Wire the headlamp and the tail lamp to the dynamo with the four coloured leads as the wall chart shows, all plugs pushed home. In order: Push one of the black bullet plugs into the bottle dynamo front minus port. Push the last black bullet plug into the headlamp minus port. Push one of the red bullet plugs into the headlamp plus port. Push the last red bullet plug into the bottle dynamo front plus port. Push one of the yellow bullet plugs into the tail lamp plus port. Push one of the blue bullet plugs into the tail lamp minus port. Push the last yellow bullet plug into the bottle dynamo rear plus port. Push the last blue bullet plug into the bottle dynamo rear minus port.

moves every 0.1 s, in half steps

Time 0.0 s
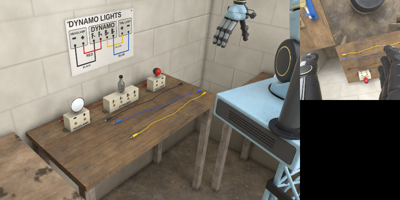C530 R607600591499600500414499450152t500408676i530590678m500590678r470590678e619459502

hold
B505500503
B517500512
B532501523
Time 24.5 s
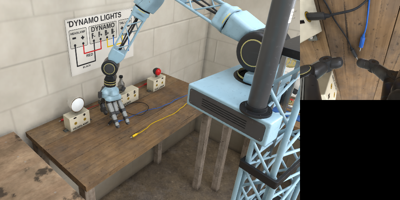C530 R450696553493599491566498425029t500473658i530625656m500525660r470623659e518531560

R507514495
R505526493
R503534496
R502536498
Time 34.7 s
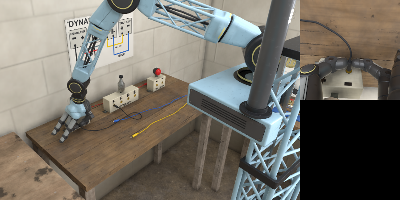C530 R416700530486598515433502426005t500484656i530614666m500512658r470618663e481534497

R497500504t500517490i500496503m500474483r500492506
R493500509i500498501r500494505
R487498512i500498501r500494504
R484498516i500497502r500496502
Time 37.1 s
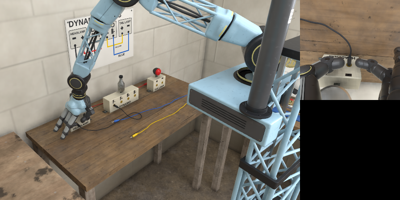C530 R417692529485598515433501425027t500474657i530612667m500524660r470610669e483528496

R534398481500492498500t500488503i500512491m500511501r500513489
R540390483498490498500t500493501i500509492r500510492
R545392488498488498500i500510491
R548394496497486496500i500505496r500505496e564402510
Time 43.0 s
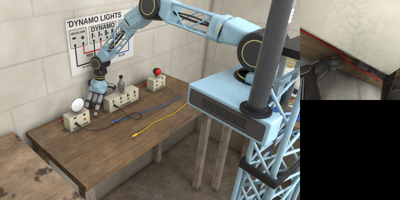C530 R427707597488599500479498402026t500473657i530624657m500523660r470624657e507556558

Rt500503501m500496501
Rt500503500m500495500
Rt500504500m500495500
Rm500495500
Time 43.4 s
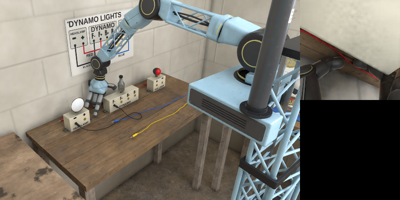C530 R427706597488599500479498402019t500476658i530624657m500518660r470624657e507556558

Rt500503500m500495500
Rt500503500m500495500
Rt500504500m500495500
Rt500504501m500496501
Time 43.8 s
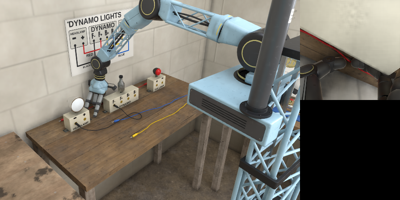C530 R427707596488599500479498402008t500480657i530624657m500512660r470624657e507556558

Rt500504501m500496501
Rt500504501m500495501
Rt500504500m500495500
Rt500504500m500495500
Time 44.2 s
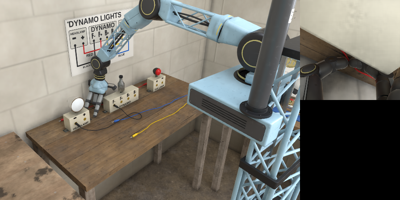C530 R427706596488599500479498402000t500484658i530624657m500507660r470624657e507556558

Rt500504500m500496500
Rt500504500
Rt500504500
Rt500501499m500497498
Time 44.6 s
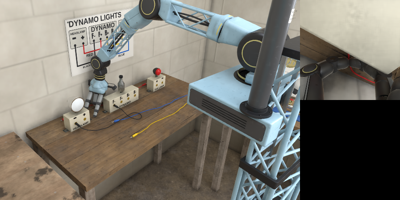C530 R427706596488599500479498402000t500486658i530624657m500505661r470624657e507556558

Rt500508495i500497503m500486491r500496504
Rt500515490i500493506m500476482r500493506
Rt500519488i500493506m500471477r500493506
R502498498i500492506r500492506
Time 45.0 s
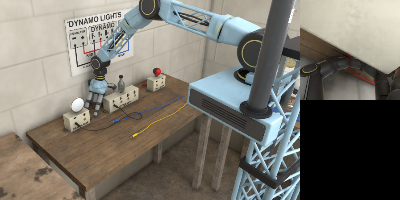C530 R427706596488599500479497402000t500487658i530621661m500505660r470618662e507556558

R502492500i500492506r500492506
R500482500t500519487i500492506m500471476r500492506
R500474500i500492506m500470476r500492505
R500472500i500492505r500492505
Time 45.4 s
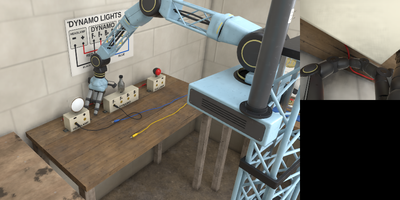C530 R427703596488599500479497402000t500487658i530612667m500505661r470610669e508553558

R502476500i500492505r500492505
R500484500t500516489i500492505m500475481r500492505
Rt500513492i500492505m500479486r500492505
Rt500510494i500492505m500484490r500494503
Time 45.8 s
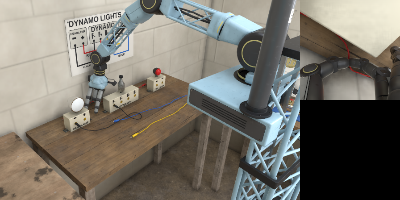C530 R427700596488599500479497402000t500487659i530602674m500505661r470599675e509550558

Ri500495503r500498501
Ri500499500
R500498500i500501499r500500499
R500482500
R500458498i500499500
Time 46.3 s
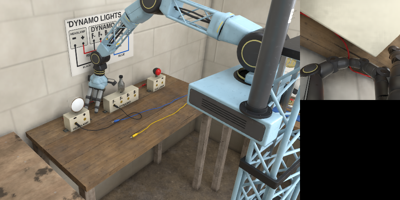C530 R427698596488599500479497402000t500487659i530599675m500505661r470597675e509549558

R499424490r500497501
R494396485i500498501
R491380479t500511493i500497501m500482488r500498501
R490378473t500513491m500479485
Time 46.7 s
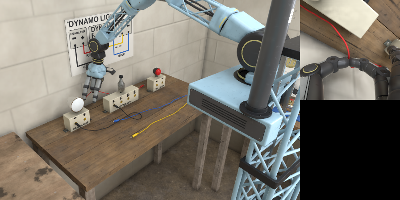C530 R427681594488599500479498402000t500487659i530597675m500505661r470595676e512532554

R490378473t500515490m500476482
R491378475500502498500t500517489m500474480e513418462
R491378477499502496500t500519487m500471477
R493378477t500520486m500470475
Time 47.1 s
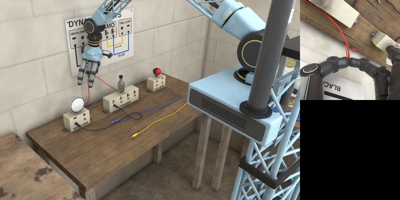C530 R424652588488599501478498402000t500487659i530595676m500505661r470595676e515514547

R491378479
R491378479500500498500
R491378477499500496500
R491378475499500496500
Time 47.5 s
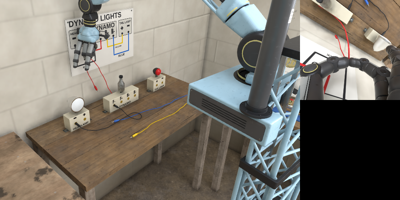C530 R423629584489599501478499402000t500487659i530595676m500505661r470595676e521499540

R495378474
R502380469502500498500
R526404452
R555438432
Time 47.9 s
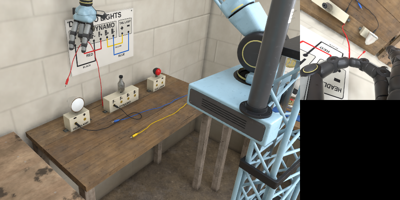C530 R423604577490599502479500402000t500487659i530595676m500505661r470595676e528486531

R576474419
R581498414498500498500t500518488i500499500m500472478r500499500e551434447
R568522406t500516489m500475481
R545538397t500518488m500473479
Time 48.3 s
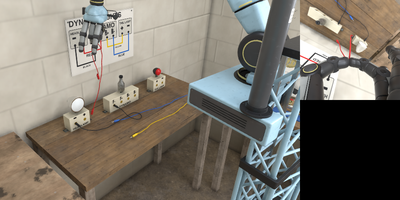C530 R439599560490600502478500402000t500487659i530594676m500505661r470594676e539472520

R533554399t500520486m500470475
R528568405r500501500
R537578416i500501500
R551582429
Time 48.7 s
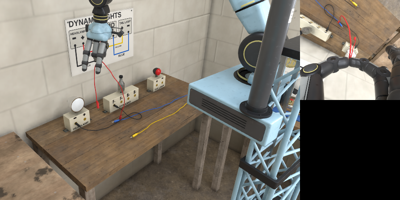C530 R447615536491600502478500402000t500487659i530594676m500505661r470595676e538470513

R560582433
R562582433
R555584428
R548584423
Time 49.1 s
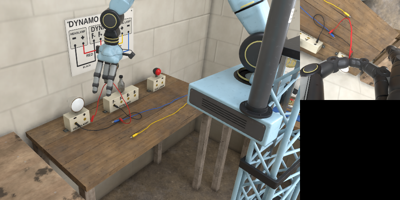C530 R460633521491600502478500402000t500487659i530595676m500505661r470595676e533471509

R537584418
R527582416
R515584413
R502584411
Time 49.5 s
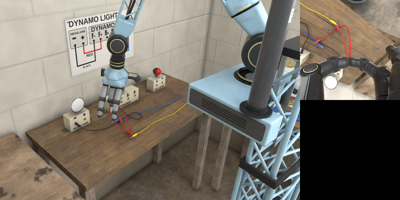C530 R466651503492600502478500402000t500487659i530595676m500505661r470595676e520477500

R492584410
R480582414
R469584419
R458586425
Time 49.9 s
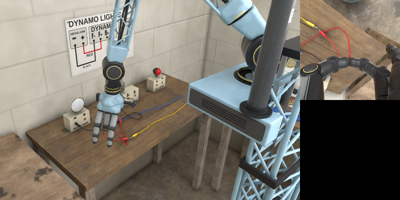C530 R462670485492600502478500402000t500487659i530595676m500505661r470595676e503491484

R449588436
R443592449
R443594467
R444592487
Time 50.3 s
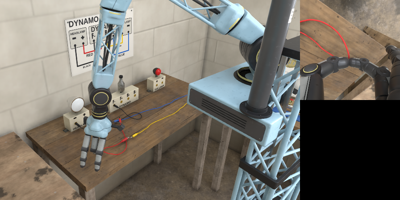C530 R452687474493600502478500402000t500487659i530595676m500505661r470595676e489510474

R456572500
R472546504
R486522504
hold
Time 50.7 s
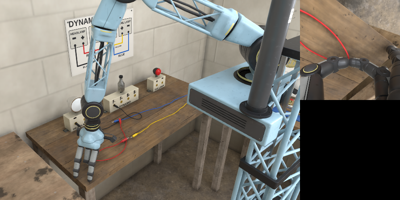C530 R444701473492600502478500402000t500487659i530595676m500505661r470595676e483522474

Rt500516489i500497501m500474481r500498501
Rt500513491i500494502m500479485r500494502
Rt500510494i500495502m500484489r500495502
Ri500499500r500499500
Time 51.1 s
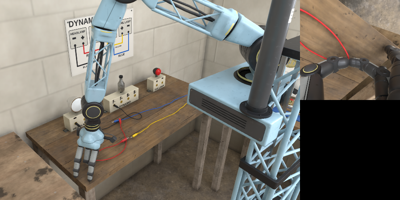C530 R444701473492600502478500402000t500487659i530590678m500505662r470590678e483522474

Ri500502499r500502499
Ri500503499r500503499
R502500502i500503499r500503499
hold
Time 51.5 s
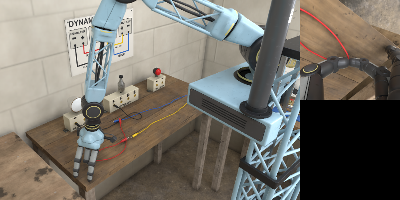C530 R444701473492600502478500402000t500487659i530593677m500505662r470593677e483522474

hold
Ri500501500
hold
hold
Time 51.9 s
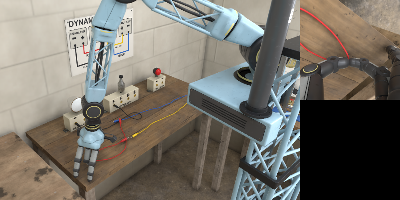C530 R444701474492600502478500402000t500487659i530594676m500505662r470594677e483522474

hold
R494494489
R486490474
R480486456e503496461
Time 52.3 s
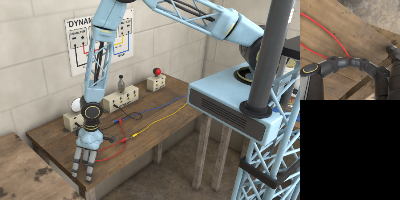C530 R442700471492600502478500402000t500487659i530594677m500505662r470594677e483522473

R474484445
R473484437
R477488432
R476492429t500511493m500482488r500508497
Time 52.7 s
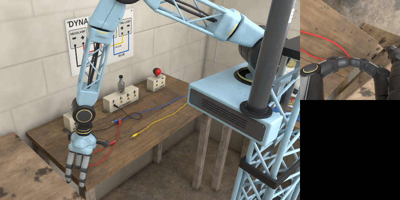C530 R439698461492600502478500402000t500487659i530594677m500505662r470581681e484520464

R471498419t500513491m500479485
R469502415t500515490m500477483
R467504416t500517489m500474480
R467508422500498502500t500518487m500472477
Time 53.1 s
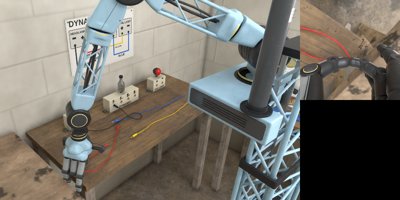C530 R437696450493600502478500402000t500488659i530571684m500505662r470537686e485521456

R470508429t500521485i500523492m500469474
R472510439t500520485m500468473
Rt500518486
Rt500518487
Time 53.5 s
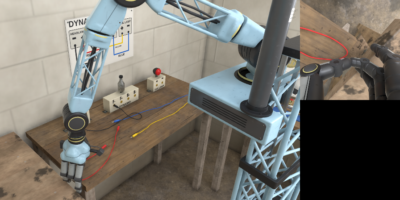C530 R436696447493600502479501402000t500492656i530559685m500506663r470524684e485521453

R475510451499500504500m500472474
hold
hold
Rt500516488i500534492m500473476r500568493
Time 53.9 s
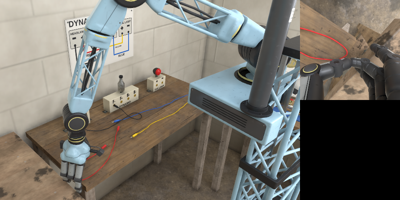C530 R436696447493600503478501402000t500492656i530558685m500507662r470524684e485521453

R474510453t500512491i500527494m500477481r500561496
Rt500508494i500522496m500483487r500557497
Rt500504497i500521496m500488491r500555498
Rt500500499i500521497m500494495r500555499
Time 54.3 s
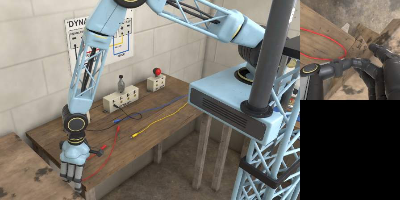C530 R436696445493600502479501402000t500492655i530554686m500508661r470520683e485522453

R477508461t500497500i500530495m500499498r500564497
Ri500542490m500500498r500576494
R477508463t500498500i500548487r500582491
Ri500551485m500499499r500585488
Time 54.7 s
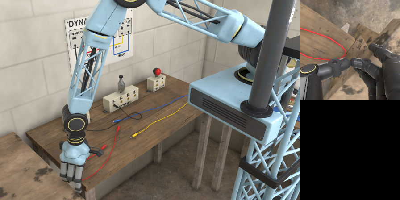C530 R436696446493600503478501402000t500489655i530555686m500510661r470521683e485521452

Ri500552484r500586487
Rt500501500i500552483m500496498r500586485
Rt500508495i500551483m500485490r500585484
Rt500514489i500546484m500476481r500581486
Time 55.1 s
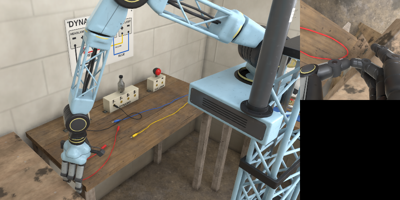C530 R436696447492600504478503402000t500490655i530561686m500508660r470526684e486521450

Rt500513490i500535490m500478483r500570491
Rt500508494i500526493m500484489r500560495
Rt500504497i500521495m500490494r500556496
Rt500500499i500519496m500496498r500554498
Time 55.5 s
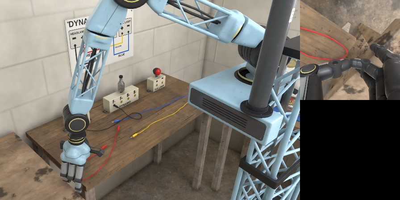C530 R436696446493600504478502402000t500491653i530557686m500507659r470523683e486521451

Rt500496501m500502501
Rt500496502i500536492m500504502r500570495
Ri500545488r500579491
Rt500499500i500551485m500499499r500585489
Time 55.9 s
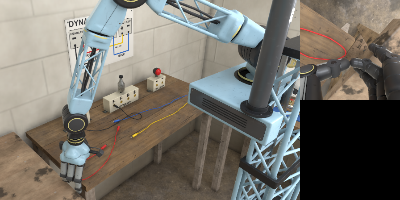C530 R436696446493600503479501402000t500487654i530555686m500510660r470521683e485522452

Rt500508495i500552484m500486491r500586487
Rt500516490i500548485m500475482r500582488
Rt500517489i500542487m500476481r500576489
Rt500511493i500531492m500482488r500565494
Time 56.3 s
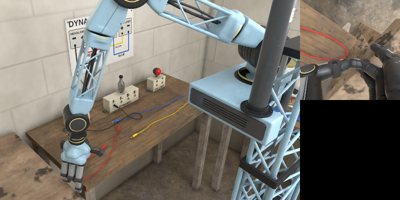C530 R436696447492600504479502402000t500491653i530559686m500506658r470525684e486521450

Rt500506496i500524494m500487492r500559496
Rt500502498i500521495m500493496r500556497
Rt500499500i500520496m500499499r500554499
Rt500496502i500526495m500505503r500560498
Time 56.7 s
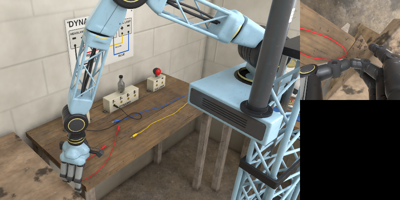C530 R436696445493600503479501402000t500489653i530554686m500507658r470520682e486522452

Rt500496502i500539491r500573494
Ri500547488m500503502r500581491
Rt500505498i500551485m500492495r500585488
Rt500513493i500550485m500480486r500584488
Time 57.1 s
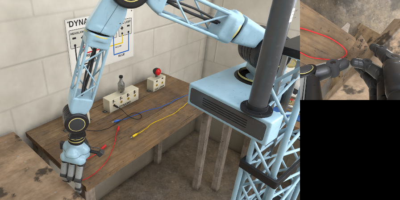C530 R436696446493600503479502402000t500487654i530558686m500510660r470524683e486521451

R474508455496500503500t500519488i500545487m500473479r500579490
Rt500513491i500534491m500480485r500568494
Rt500508494i500526494m500485490r500560496
Rt500504497i500521495m500490494r500555497
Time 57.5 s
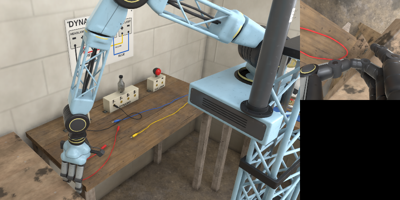C530 R436696447492600504478502402000t500491653i530559686m500507658r470525684e486521450

R474510455t500500499i500520496m500496498r500554498
Rt500497502i500521496m500502502
Rt500496502i500536492m500504503r500570495
Ri500545488r500579492
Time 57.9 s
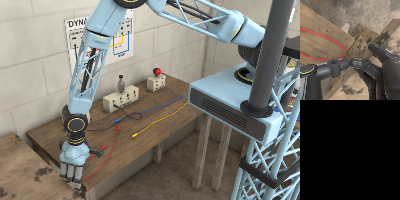C530 R436696445493600503478501402000t500488654i530554686m500509660r470520682e485522452

Rt500499500i500551486m500500499r500584489
Rt500508495i500552484m500486491r500586488
R474508457t500516490i500548485m500476482r500582489
Rt500517489i500542487m500476482r500576490
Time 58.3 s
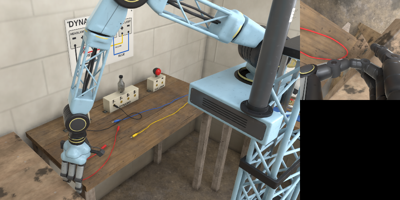C530 R436696447492600504478502402000t500489653i530560686m500506657r470526684e486521450

Rt500512492i500532491m500481486r500566493
Rt500505495i500525494m500489492r500559496
R477510465t500489498i500521495m500506497r500555497
R486510488t500486500i500520496m500512500r500554498
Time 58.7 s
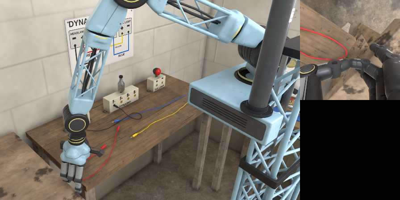C530 R436696446492600504478502402000t500490652i530557686m500506657r470523683e486521451

R496504515t500484503i500520496m500517504r500554499
R508496543t500492503i500532492m500508503r500566494
R519482566t500505497i500532490m500491494r500566490
R528464577t500515491i500522492m500476484
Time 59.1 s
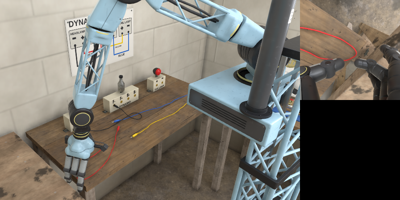C530 R439695455492600503478501402017t500477653i530587679m500517657r470563685e486518459

R526456571t500515492i500509496m500478486r500534490
R522466562t500510496m500488494r500510496
R517476552500518500500t500504500i500494502m500496501r500496502
R515482552500548500500t500477517i500526483m500518511r500527483
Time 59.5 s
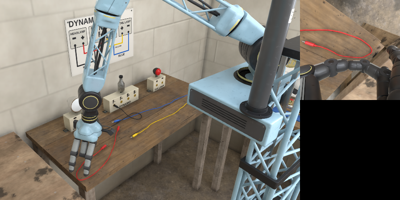C530 R443687469491600502474500404000t500485650i530595676m500504649r470595676e490510470

R513488553500568500500t500471516i500523487r500523486
R515498550500574500500t500495504i500521487m500515509r500520487
R512504547500574502500t500503496i500511491m500508503r500506495
R510506547500574502500r500506495
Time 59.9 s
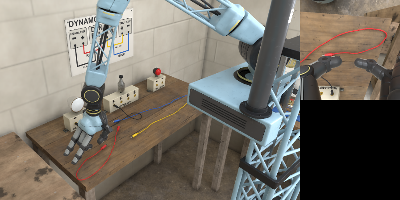C530 R446686480493600506428499431025t500472660i530618663m500520660r470615665e490508469

R511508549502576502500i500505496m500502500
R513510549502576500500i500505496e493516475
R512512547502574500500t500501501i500505496r500505496e491520477
R512516545502574502500i500504496m500499500r500505496e487524482
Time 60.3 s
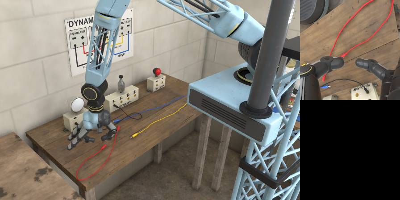C530 R449688491497599510402499481024t500475657i530622659m500522660r470619662e489512466

R511522539502572502500r500505496e485530482
R508530529502568502500t500501500r500503497e483538478
R504532518502554500500t500501500e483538480
R503528510500534500500r500502498e486532486
